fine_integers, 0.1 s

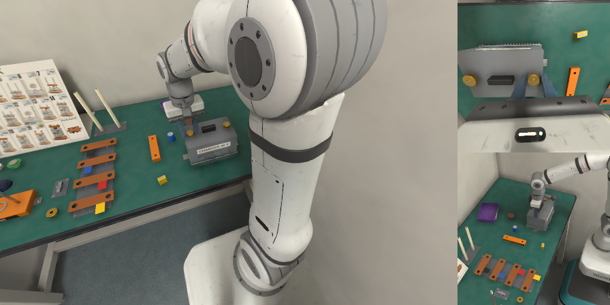R 467 95 122, 1 0 -100, -7 100 0, 31. Camera -4 124 555, 60 -22 -77, -34 -94 0
46661,9526,12227,-1117,31315,22,3063

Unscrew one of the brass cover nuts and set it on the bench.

46673,9535,12213,7010,30535,-12,3063
